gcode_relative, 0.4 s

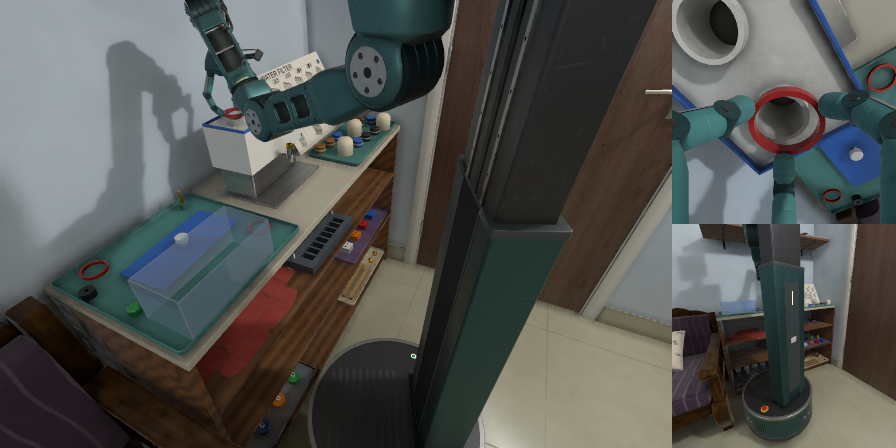R 465 -403 1043, 0 -1 -100, -8 100 -1, 54, tips 0 -34 152, 33 19 153, -30 17 152. Base. Camera 121 515 1362, 7 -79 -61, -100 -7 -2

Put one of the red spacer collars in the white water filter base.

G91 G1 X3.0 Y-2.0 Z-5.1 A0.0 B0.0 C0.0 S39.7
